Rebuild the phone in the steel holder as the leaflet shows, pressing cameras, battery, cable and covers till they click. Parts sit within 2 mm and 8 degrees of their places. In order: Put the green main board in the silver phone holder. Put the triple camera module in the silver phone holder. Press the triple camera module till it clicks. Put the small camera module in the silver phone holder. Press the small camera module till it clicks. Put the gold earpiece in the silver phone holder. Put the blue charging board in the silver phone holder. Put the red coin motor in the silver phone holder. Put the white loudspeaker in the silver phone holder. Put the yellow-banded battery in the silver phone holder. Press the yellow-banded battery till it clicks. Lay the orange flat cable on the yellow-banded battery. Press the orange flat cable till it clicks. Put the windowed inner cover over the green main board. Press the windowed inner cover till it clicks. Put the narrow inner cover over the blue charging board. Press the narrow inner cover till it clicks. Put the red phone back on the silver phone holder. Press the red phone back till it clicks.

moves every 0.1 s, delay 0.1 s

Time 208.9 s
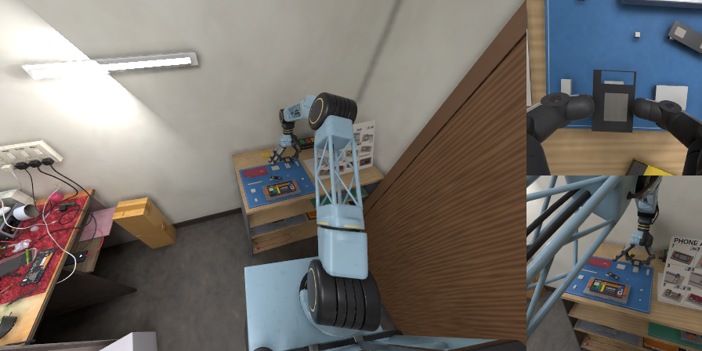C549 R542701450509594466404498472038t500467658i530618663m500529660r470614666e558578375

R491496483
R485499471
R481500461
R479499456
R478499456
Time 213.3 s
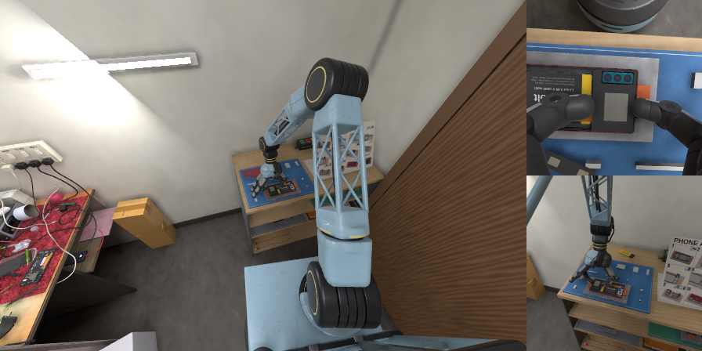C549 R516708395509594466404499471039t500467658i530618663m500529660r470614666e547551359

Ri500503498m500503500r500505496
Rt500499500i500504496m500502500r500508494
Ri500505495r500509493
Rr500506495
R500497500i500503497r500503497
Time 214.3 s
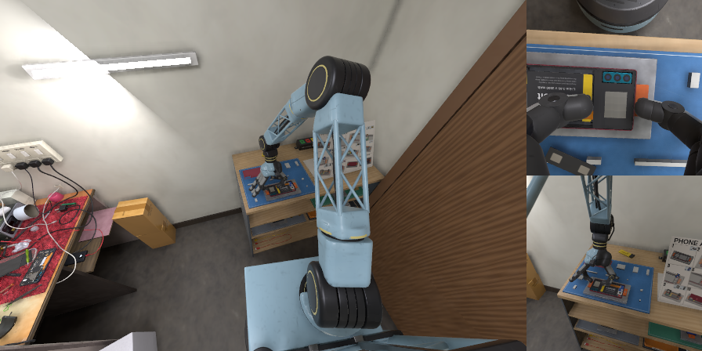C549 R516706396509594466404499471043t500466658i530616664m500532660r470622660e548550358

R499500500501500500500i500505496
R496501498506500502500i500505495
R493501496511500503500i500504496
R492501495514500504500
R491501496515500505500
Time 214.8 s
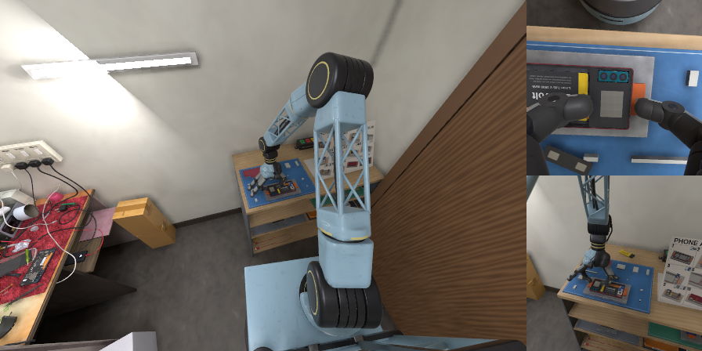C549 R515707395507596474404499471043t500466658i530623658m500532660r470625657e547547355

R491502495516500505500
R491502495515500504500
R493502497509500503500
R498504499
R501505500
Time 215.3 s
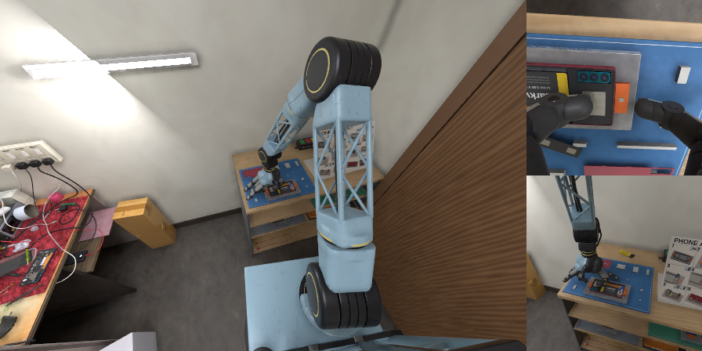C549 R510708394500600498404499471043t500466658i530625657m500532660r470625657e543539347

R500505500
R499506500
R500508500
R500509500
R499510499
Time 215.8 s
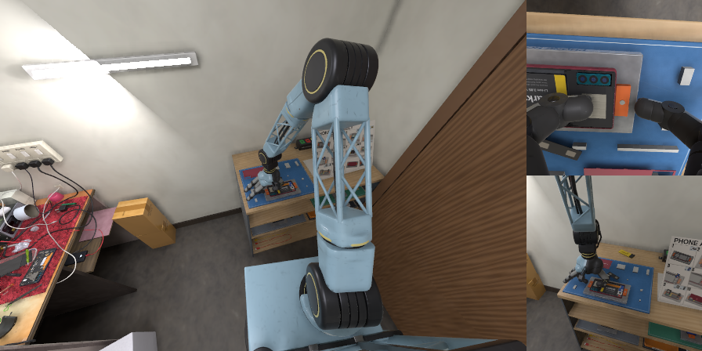C549 R510710394500600498404500471042t500466656i530625657m500532660r470625657e542540347

R499510499
R498508499t500499505
R498504499
R498500499t500498506
R499497499t500498506
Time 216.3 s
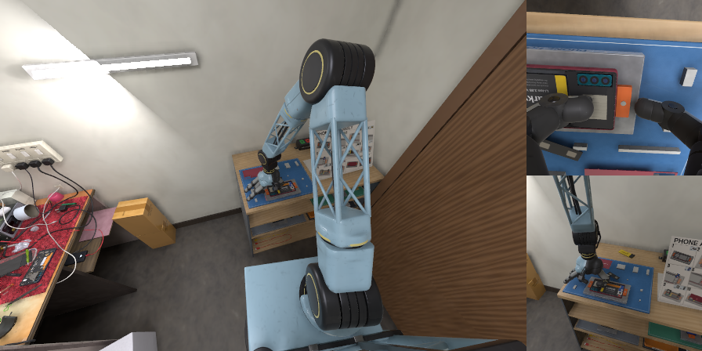C549 R510710394501600499404501471042t500467656i530625657m500532660r470625657e541540347

R500495500
R500493500t500499503
R501492500t500500501
R500494500t500501498
Rt500501497
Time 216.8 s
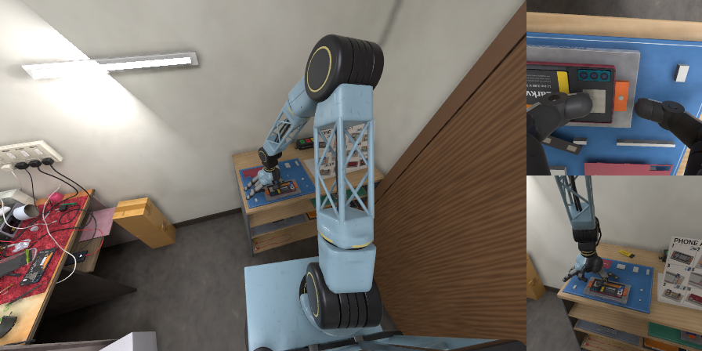C549 R510706393500600498404499471044t500465661i530625657m500532660r470625657e544538345

Rt500501497
hold
hold
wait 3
R500496500
R500491500500501500500t500499500m500501500
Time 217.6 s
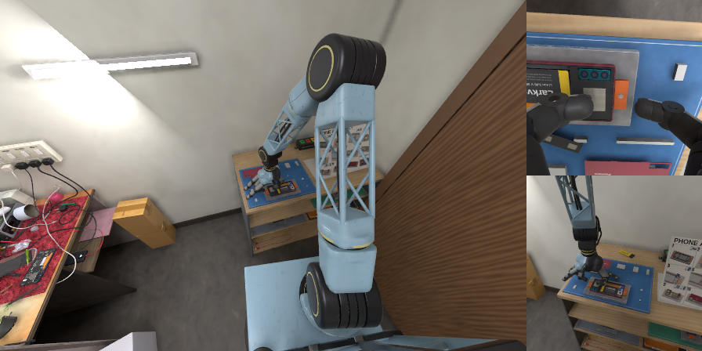C549 R510706393499600498404499471042t500466658i530625657m500532660r470625657e544537345

R501486502501508500500t500496502m500505502
R503485504502517500500t500493506m500508507
R504491507503527500500t500494506
R504497510504535500500
R504500511504540500500
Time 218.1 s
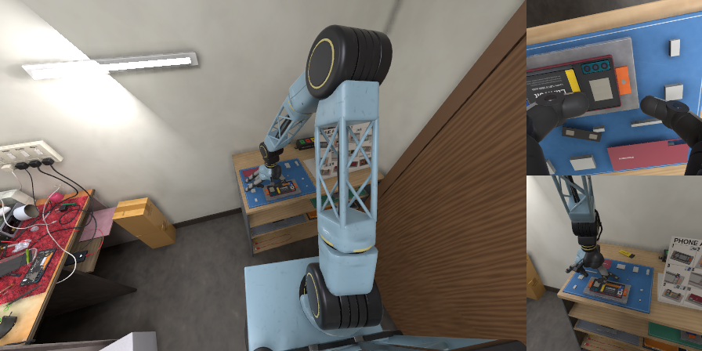C549 R511701396499600501400499501056t500460663i530625657m500540667r470625657e542534340

R504499511504541499500
R505499511504541498500
R504500511504540497500
R504500511503540497500t500499500
R505500512503540497500
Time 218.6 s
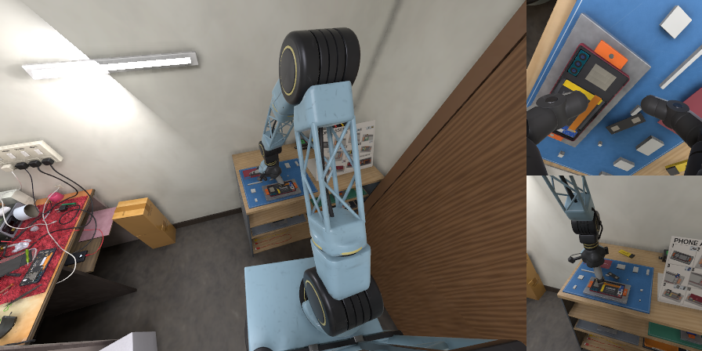C549 R514701402507600506433500574057t500459665i530625657m500540667r470625657e524534337

R505500512502540496500
R504500512502540495500
R504500512501540495500
R504500512500540495500
R505501513499540496500e471521508
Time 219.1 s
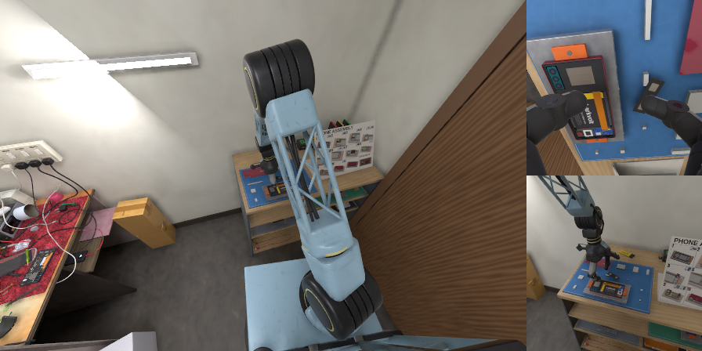C549 R517700408517599501494500600058t500458665i530625657m500540667r470625657e511539337

R505501513499540496500e474522510
R505500513499540496500e481522513
R506500513498540496500
R506501513497540497500
R506501513496540497500
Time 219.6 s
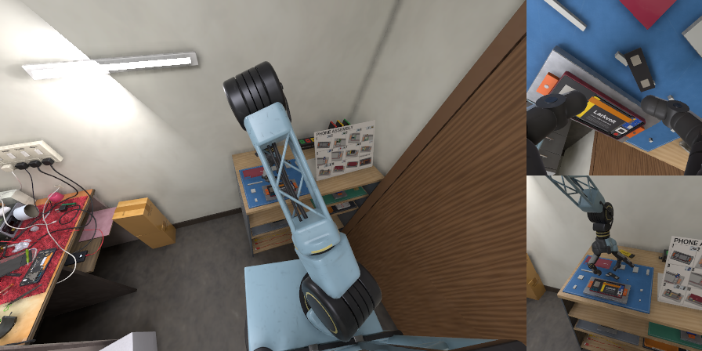C549 R519701415519597484564501577058t500458665i530625657m500540667r470625657e499551343

R507500512496541498500
R507500512496541499500
R508501512496540499500
R507501512496538500500
R506504509497530501500
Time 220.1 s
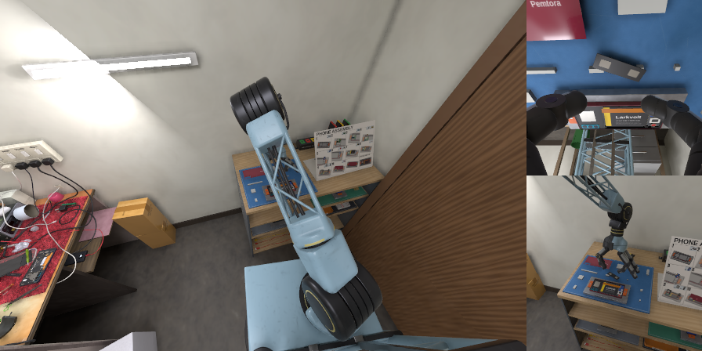C549 R522701421504594467599500513058t500458665i530625657m500540667r470625657e500562353

R504508506498520501500
R502514503499510500500
R500517501
R500515499
R500510500
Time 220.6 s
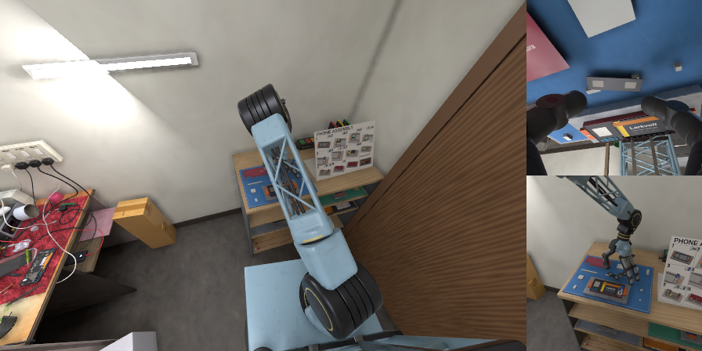C549 R523708423495593465599500487058t500458665i530625657m500540667r470625657e503569360

R500505500
hold
hold
hold
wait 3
R500504501
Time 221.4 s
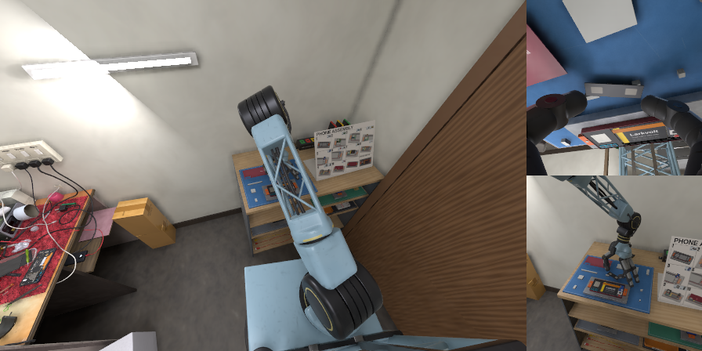C549 R523709423495594465599501487058t500458665i530625657m500540667r470625657e503570361

R500508501
R501509501
R501505500
hold
hold
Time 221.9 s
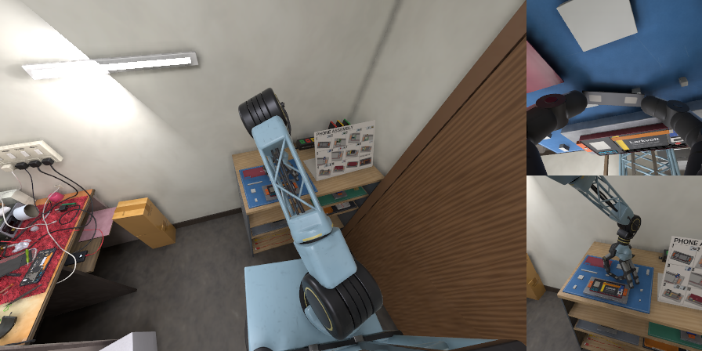C549 R523712423495594465599501487058t500458665i530625657m500540667r470625657e503572362

Rt500504495m500496495
Rt500505493m500494493
R500500500
Rt500503499m500498501
Rt500500504i500496504m500496502r500496504
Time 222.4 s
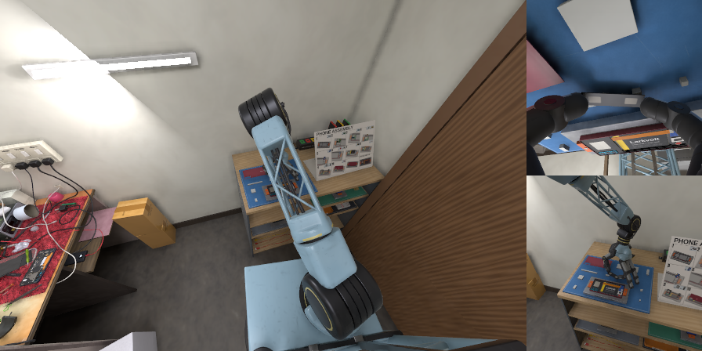C549 R523712423495594465599501487055t500460660i530625657m500539663r470625657e503572362

Ri500494505r500493506
Ri500493506m500495499r500493506
Rt500502501r500496503
Rt500503499i500495504m500497498r500496503
Rt500504498i500495503r500496503
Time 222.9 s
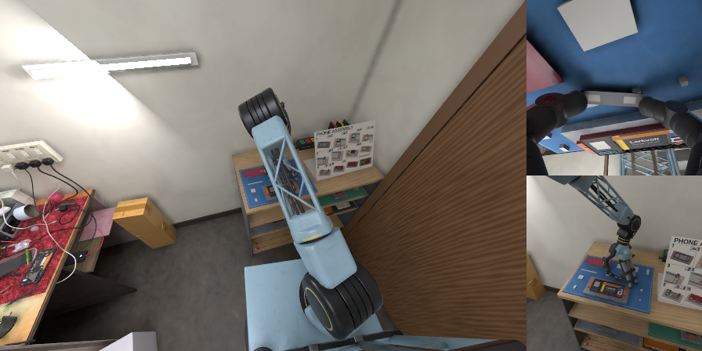C549 R523712423495594465599501487055t500459665i530618663m500537664r470618663e503572362

Rr500496503
R500499500t500503498i500498502
R500498500
R500495500
R500491499t500502499i500501499
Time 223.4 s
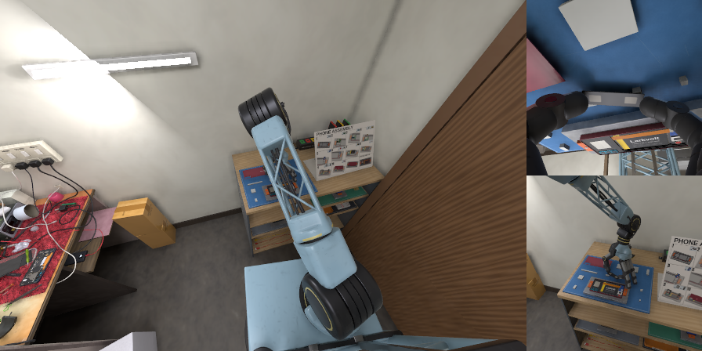C549 R523711423495594465599500487055t500460664i530615666m500538664r470614666e503572362

R500484499i500504497e498492494
R500477500e499489492
R501475499499496500500i500501499e500487491
R504478496500489500500i500500499e500486491
R507486493500479500500e498488491
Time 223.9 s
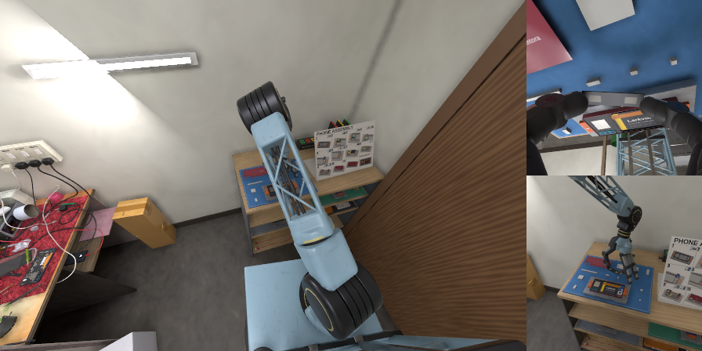C549 R524700423497594465600501494055t500460663i530616664m500538664r470614666e503565357

R509493490500468500500i500498501e496489490
R511499487499462500500i500496503e494489489
R512500486500461500500
R513500486500461500500
R513500485500461499500
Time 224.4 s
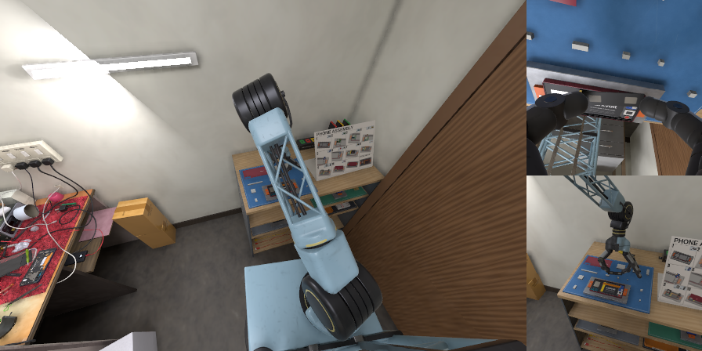C549 R530699417516594469587502550055t500460663i530613666m500538664r470614666e502560353

R513500486500461499500
R513499486500461500500
R513499485500460500500
R513500485501461499500
R513500485500461499500
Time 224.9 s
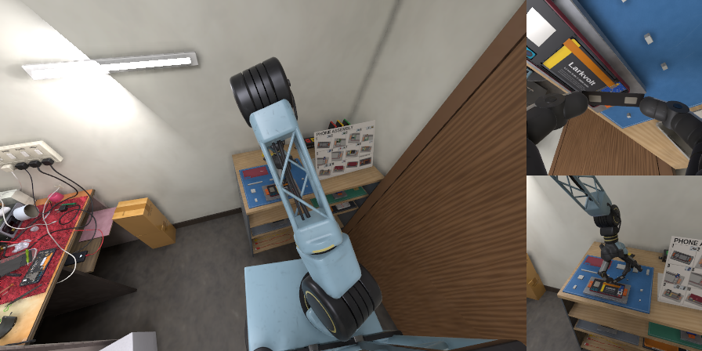C549 R537699410532594487531502595055t500460663i530613666m500538664r470614666e503549343

R514500485500461500500
R513501487500467500500
R509503490500476500500
R505509495500486500500
R502515498
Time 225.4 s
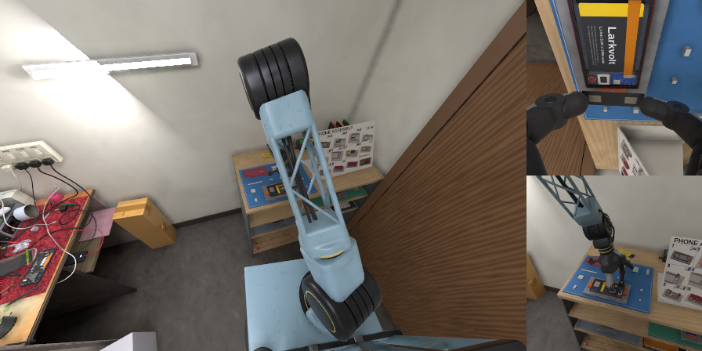C549 R543700404533594507473502596055t500460663i530613666m500538664r470614666e508539335

R501516499
R500513500
R500507500
R500503500500500500500
hold
